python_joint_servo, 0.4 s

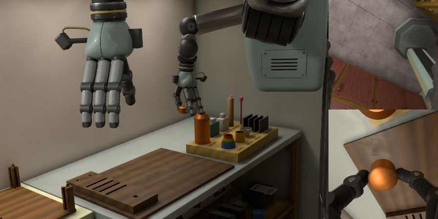R joints 87 87 -98 114 -74 -5 -22, 410 -464 205, 10 4 -99, -74 68 -5, 31, tips 0 -26 145, 23 88 141, 0 23 146, -23 87 141. L joints 15 127 -7 128 -73 34 -144, 333 449 433, 0 0 -100, 0 -100 0, 126, tips 0 76 145, 23 -74 147, 0 -74 147, -23 -74 147. Torso joints 917. Base. Camera 70 1122 599, 25 -94 -24, -97 -24 -5
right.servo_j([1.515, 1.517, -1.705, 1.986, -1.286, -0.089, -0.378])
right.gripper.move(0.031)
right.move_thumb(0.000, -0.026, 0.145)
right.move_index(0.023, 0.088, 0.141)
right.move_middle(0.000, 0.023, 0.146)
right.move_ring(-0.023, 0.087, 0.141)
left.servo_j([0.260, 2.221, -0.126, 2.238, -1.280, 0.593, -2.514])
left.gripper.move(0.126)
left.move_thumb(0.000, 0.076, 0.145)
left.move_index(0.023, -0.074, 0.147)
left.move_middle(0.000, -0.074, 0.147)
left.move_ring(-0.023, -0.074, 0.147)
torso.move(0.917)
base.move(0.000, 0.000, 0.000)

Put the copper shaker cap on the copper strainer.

right.servo_j([1.514, 1.619, -1.668, 1.915, -1.427, -0.027, -0.513])
right.gripper.move(0.017)
right.move_thumb(0.000, -0.012, 0.140)
right.move_index(0.023, 0.089, 0.140)
right.move_middle(0.000, 0.000, 0.138)
right.move_ring(-0.023, 0.089, 0.141)
left.servo_j([0.259, 2.221, -0.125, 2.238, -1.280, 0.593, -2.514])
